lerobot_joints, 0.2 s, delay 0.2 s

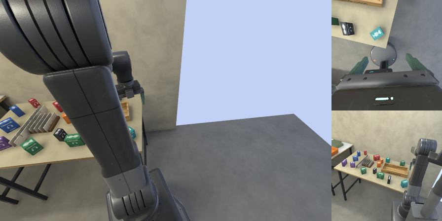R joints 5 15 98 0 67 -5, 426 -101 324, 0 0 -100, 0 -100 0, 110. Torso joints 524. Base. Camera -96 -38 769, 64 -32 -70, -44 -90 0
{"j1.pos": 5.5, "j2.pos": 14.8, "j3.pos": 97.9, "j4.pos": 0.0, "j5.pos": 67.4, "j6.pos": -5.5, "grip.pos": 100, "t1.pos": 523.6, "forward.pos": 0.0, "left.pos": 0.0, "turn_left.pos": 0.0}

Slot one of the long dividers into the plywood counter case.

{"j1.pos": 5.4, "j2.pos": 14.8, "j3.pos": 97.9, "j4.pos": 0.0, "j5.pos": 67.4, "j6.pos": -5.4, "grip.pos": 100, "t1.pos": 523.6, "forward.pos": 47.7, "left.pos": 107.8, "turn_left.pos": -3.3}
